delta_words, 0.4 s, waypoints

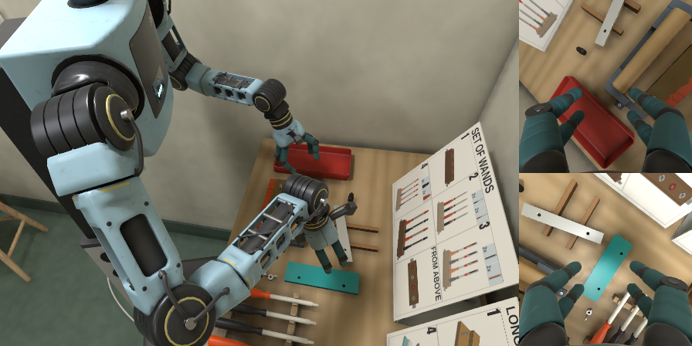R 102 724 423, 24 97 2, 33 -7 -94, 64, tips 18 -40 131, 19 40 131, -19 40 131, -19 -40 131. L 69 721 720, 37 91 -16, -86 28 -42, 62, tips 19 39 131, 19 -39 131, -19 -39 131, -19 40 131. Base. Camera 837, -5 73 68, 100 7 0

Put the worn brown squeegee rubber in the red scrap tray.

R left 37 up 8 near 68 tipaway 11 cw 31 tipright 8 open 1t500500500i500500500m500500500r500500500 L left 101 down 15 near 68 tipaway 8 cw 31 tipright 4 open 1t500500499i500500500m500500500r500500499 B500500500
